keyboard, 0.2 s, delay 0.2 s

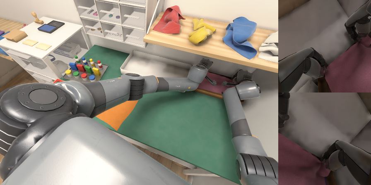R 578 559 468, 26 88 40, 49 -47 73, 0, tips 16 50 120, 24 54 124, 6 56 125, -13 49 121. L 409 550 534, 29 89 36, -54 46 -71, 0, tips 16 -49 120, 25 -58 124, 6 -57 124, -13 -54 121. Base. Camera 611, 0 83 56, 100 0 0

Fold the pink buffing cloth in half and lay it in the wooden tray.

R> d1 r4 w1 L> r6 w2
